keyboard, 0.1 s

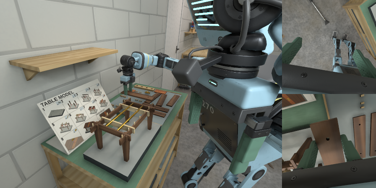R -81 416 911, 0 100 0, 47 0 88, 49. L 130 182 207, 0 100 0, -23 0 97, 110. Base. Camera 621, 1 43 90, 100 -1 0

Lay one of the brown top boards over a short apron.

R> a6 r14 s18 x10
